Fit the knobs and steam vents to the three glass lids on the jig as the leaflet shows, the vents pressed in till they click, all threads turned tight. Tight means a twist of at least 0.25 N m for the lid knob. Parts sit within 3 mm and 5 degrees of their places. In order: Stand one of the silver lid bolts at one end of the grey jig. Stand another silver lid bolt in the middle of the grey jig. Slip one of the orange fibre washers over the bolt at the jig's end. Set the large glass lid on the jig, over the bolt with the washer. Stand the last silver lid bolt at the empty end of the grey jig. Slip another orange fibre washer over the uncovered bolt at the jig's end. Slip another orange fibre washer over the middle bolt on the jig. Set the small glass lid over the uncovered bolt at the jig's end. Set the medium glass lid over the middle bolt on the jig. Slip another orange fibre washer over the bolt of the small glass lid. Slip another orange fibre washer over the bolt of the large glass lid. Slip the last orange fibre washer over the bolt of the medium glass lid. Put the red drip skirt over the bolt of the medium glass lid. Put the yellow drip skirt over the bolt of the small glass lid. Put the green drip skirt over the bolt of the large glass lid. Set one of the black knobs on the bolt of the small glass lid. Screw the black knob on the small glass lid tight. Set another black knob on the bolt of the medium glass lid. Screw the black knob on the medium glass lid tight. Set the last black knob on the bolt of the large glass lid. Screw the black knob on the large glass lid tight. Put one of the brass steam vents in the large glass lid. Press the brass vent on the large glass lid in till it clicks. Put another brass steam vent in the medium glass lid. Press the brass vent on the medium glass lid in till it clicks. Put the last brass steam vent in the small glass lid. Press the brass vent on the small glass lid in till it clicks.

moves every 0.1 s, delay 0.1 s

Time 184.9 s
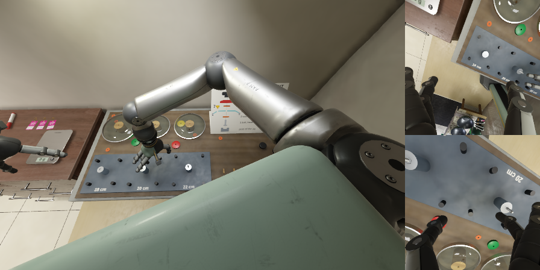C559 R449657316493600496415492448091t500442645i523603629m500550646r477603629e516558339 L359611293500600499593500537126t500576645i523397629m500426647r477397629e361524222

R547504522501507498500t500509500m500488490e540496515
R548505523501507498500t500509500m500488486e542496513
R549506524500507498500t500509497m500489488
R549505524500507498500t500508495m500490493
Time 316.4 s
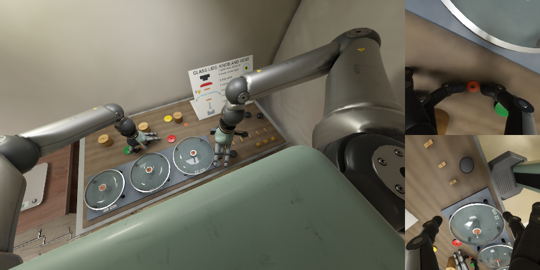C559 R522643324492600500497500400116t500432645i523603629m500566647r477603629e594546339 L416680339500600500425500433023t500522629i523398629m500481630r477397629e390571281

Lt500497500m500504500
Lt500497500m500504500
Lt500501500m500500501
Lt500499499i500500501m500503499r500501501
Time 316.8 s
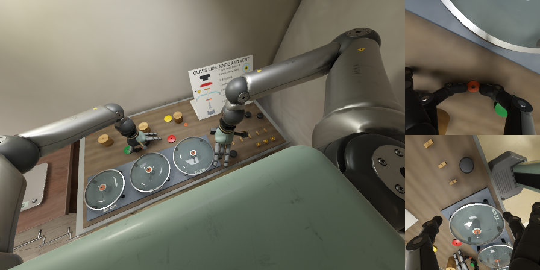C559 R522643324492600500497500400116t500432645i523603629m500566647r477603629e594546339 L416680339500600500425500433018t500520629i523398629m500484630r477397629e390571281

Lt500497498i500502502m500506497r500504503
Lt500495498i500506505m500509496r500508506
Lt500495498i500506505
Li500506505r500506505
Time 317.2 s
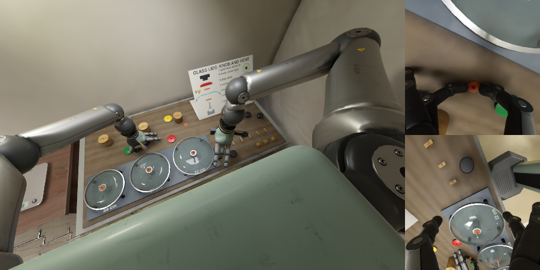C559 R522643324492600500497500400116t500432645i523603629m500566647r477603629e594546339 L416680339500600500425500434016t500520629i523399630m500486630r477400631e390571281

L499502499t500494497i500506505r500506505
Li500506505r500506505
Li500506505r500506505
L498500498
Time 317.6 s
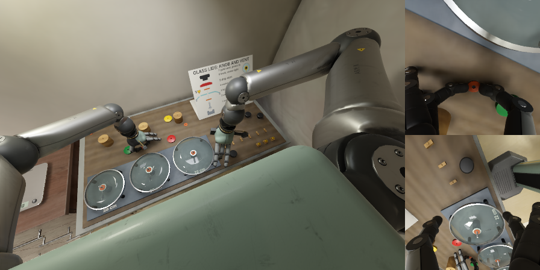C559 R522643324492600500497500400116t500432645i523603629m500566647r477603629e594546339 L416680340501600501425501434016t500520629i523402633m500486630r477403634e389571281

L498497498i500506505r500506505
L497490493i500506505r500508505
L494483487i500506504r500506504
L489476478
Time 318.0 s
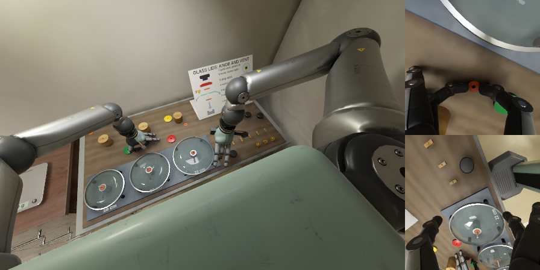C559 R522643324492600500497500400116t500432645i523603629m500566647r477603629e594546338 L416678338500600500425500434016t500520629i523407637m500486630r477408638e388570280

L484471468i500503502r500506503
L480471462i500504502r500505503
L478474458
L478480456r500505502
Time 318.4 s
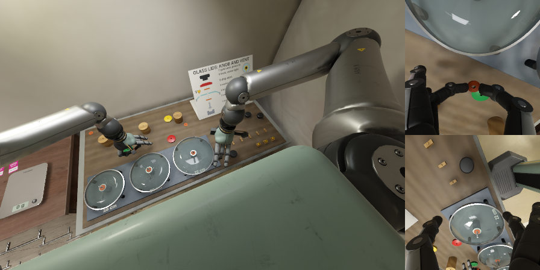C559 R522643324491600500497500400116t500432645i523603629m500566647r477603629e595546338 L409666326499600501425500434016t500520629i523412640m500486630r477415642e376563269

L478484456i500504502r500503501e475484458
L477487455i500505502
L476488454r500504501
L477490455i500504502
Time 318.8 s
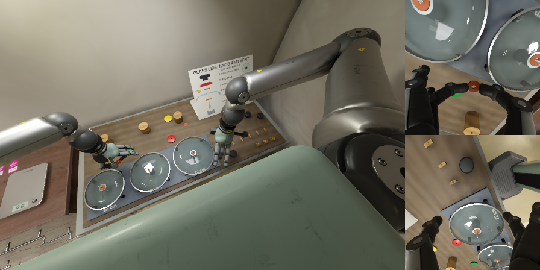C559 R522643324492600500497500400116t500432645i523603629m500566647r477603629e595546339 L399657308500600501425500434016t500520629i523417643m500486630r477419644e364557250

L479492459i500503502
L481493462
L482494463
L487500473
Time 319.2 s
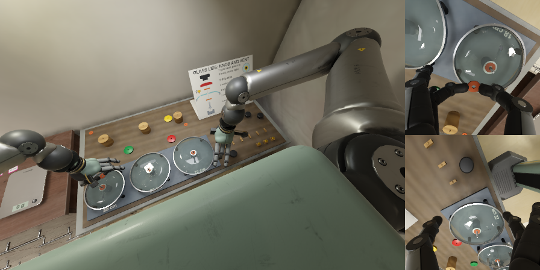C559 R522643324492600500497500400116t500432645i523603629m500566647r477603629e595546339 L389653290500600501425500434016t500520629i523421645m500486630r477423645e359554230

L494507488
L499508498
L501504501
hold
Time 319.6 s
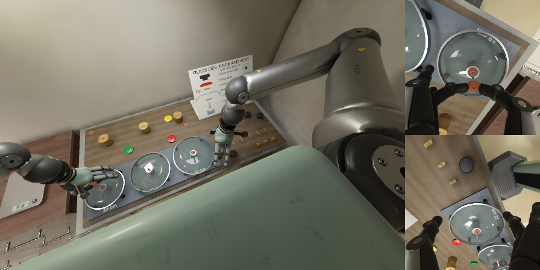C559 R522643324492600500497500400116t500432645i523603629m500566647r477603629e595546339 L385654283500600500425500433016t500520629i523422645m500486630r477423645e358554222

hold
hold
hold
hold
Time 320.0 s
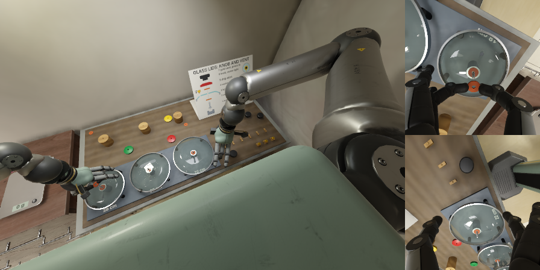C559 R522643324492600500497500400116t500432645i523603629m500566647r477603629e595546339 L385655283500600500425500434016t500520629i523422646m500486630r477423645e358554222

hold
hold
L501501499
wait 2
L502502498
L504503497
L506505495
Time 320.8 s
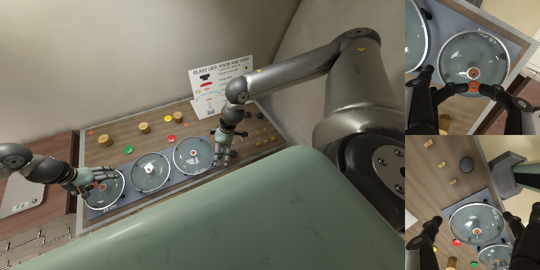C559 R522643324492600500497500400116t500432645i523603629m500566647r477603629e595546339 L386655283500600500425500434016t500520629i523422646m500486630r477423645e358554222

L506506494
L504505496
L501504498
L500504500
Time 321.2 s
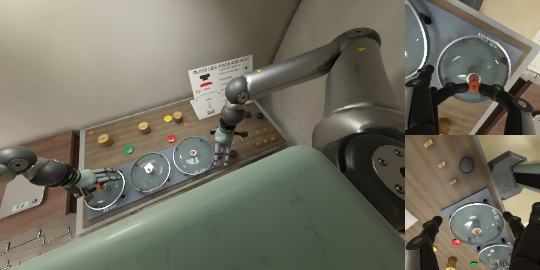C559 R522643324492600500497500400116t500432645i523603629m500566647r477603629e595546339 L388657281500600500425500434016t500520629i523422646m500486630r477423645e358555222

L499504500
L500503500
L500503500
L500504499
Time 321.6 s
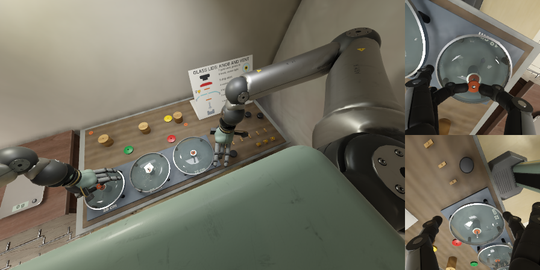C559 R522643324492600500497500400116t500432645i523603629m500566647r477603629e594546339 L387658282500600500425500434016t500519629i523422646m500486630r477423645e358555222

L500504499
hold
L501501499
hold
hold
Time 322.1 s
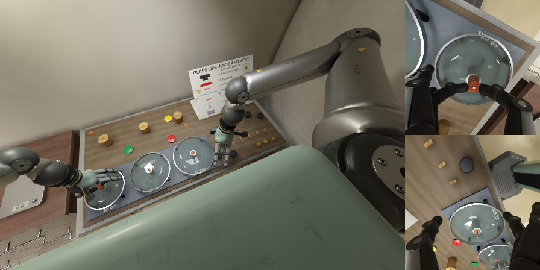C559 R522643324492600500497500400116t500432645i523603629m500566647r477603629e595546339 L387659282500600500425500433016t500519629i523422646m500486630r477423645e358556222

hold
hold
L501504499
L501507499
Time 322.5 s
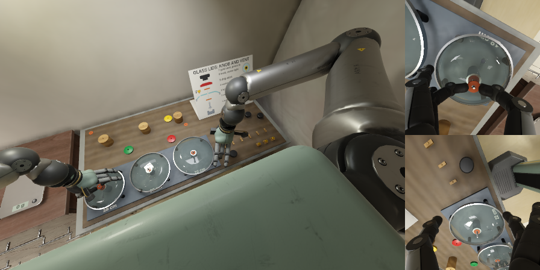C559 R522643324492600500497500400116t500432645i523603629m500566647r477603629e595546339 L387659282500600500425500433016t500519629i523422646m500486630r477423645e358556223

L501509499
L501508499
L501505499
hold
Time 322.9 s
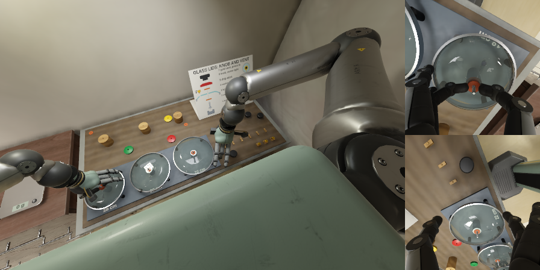C559 R522643324492600500497500400116t500432645i523603629m500566647r477603629e595546339 L387662281500600500425500433016t500519629i523422646m500486630r477423645e358557223

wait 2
Lt500496498m500506497
Lt500499499m500502499
Lt500501500m500499500
hold
L500501500t500502500m500498500
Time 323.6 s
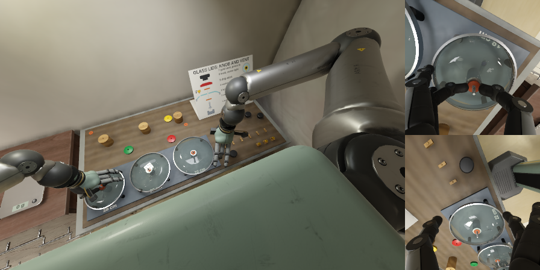C559 R522643324492600500497500400116t500432645i523603629m500566647r477603629e595546339 L387663281500600500425500434016t500520629i523422646m500486630r477423645e358557223

L500501500m500498500
Lt500504500i500497498m500495500r500497499
Li500489494m500494500r500490495
Lt500502500i500483490r500483491
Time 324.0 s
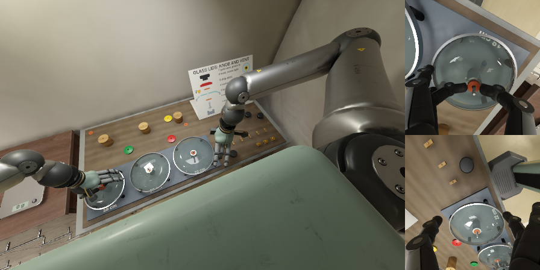C559 R522643324492600500497500400116t500432645i523603629m500566647r477603629e595546339 L387663281500600500425500433019t500521629i523422645m500484630r477423645e358557223

Li500484490r500482489
Li500488491r500485490
Li500491493r500490493
Li500493494r500494495
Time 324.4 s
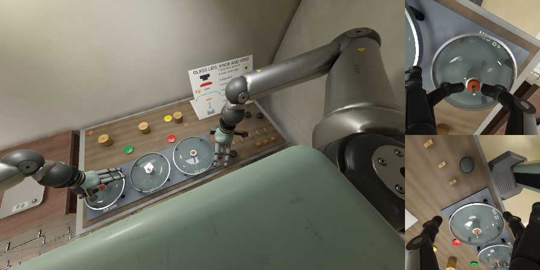C559 R522643324492600500497500400116t500432645i523603629m500566647r477603629e595546339 L387663281500600500425500434027t500523628i523405635m500479630r477404634e358557223

Lr500497497
hold
Li500497497
Lr500499499
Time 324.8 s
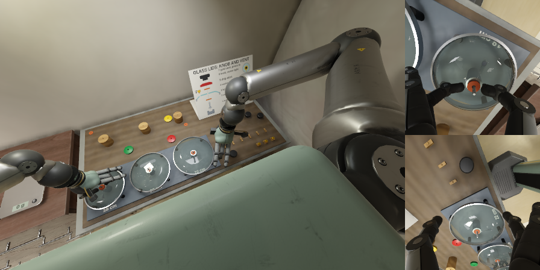C559 R522643324492600500497500400116t500432645i523603629m500566647r477603629e595546339 L387663281500600500425500434027t500524629i523401632m500479630r477398630e358557223

Li500496496
Rt500499501m500502500 Li500496496
Rt500496501m500505500
Rm500507500
Rt500495500m500506500
Rt500496500
Rt500497499
hold
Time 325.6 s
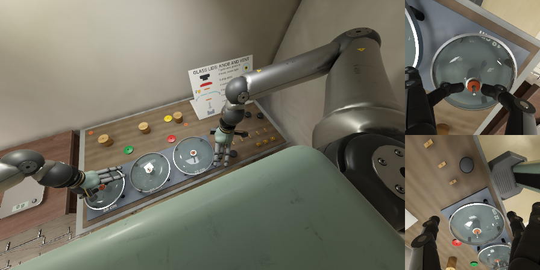C559 R522643324492600500497500400126t500425645i523603629m500574647r477603629e595546339 L387663282500600500425500433027t500524629i523400632m500479630r477398629e358557223

hold
R495495505t500501500m500498500 L501495499
R488491513500501500500t500505500m500495500 L501489499
R479496524500502499500t500508500m500491500 L500484499
R471504533500502498500t500511500m500490500 L500481499
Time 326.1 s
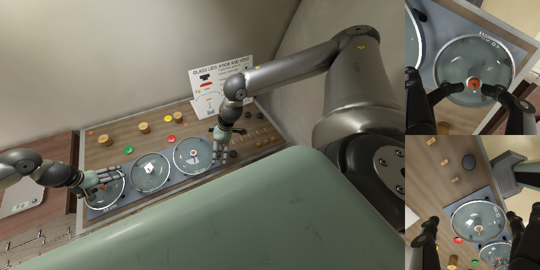C559 R519641327492600500497500400126t500426645i523603629m500572647r477603629e592544340 L387660282500600500425500434027t500524629i523400632m500479630r477398629e358556223

R467508538500502498500t500511500m500490500 L500474500e499488496
R466509538500502499500t500509500m500490500 L500470500e499485497
R467509538500502499500t500507499m500490499 L501472499e499488495
R468509537501503498500t500506499m500490499e461501509 L501478498
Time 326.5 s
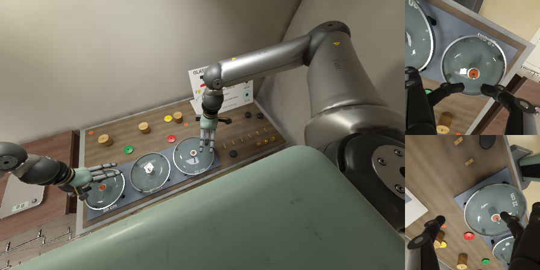C559 R506643343495600500493499400103t500438645i523603629m500559647r477603629e578545345 L387649282500600500425500434027t500524629i523400632m500479630r477398629e358552220

R468508538501503498500t500506500m500490500e459500507 L501487499
R468509538500502499500t500507500m500489498e458501504
R468510538500502499500t500508500m500488493
R468510538501503499500t500508500m500488489
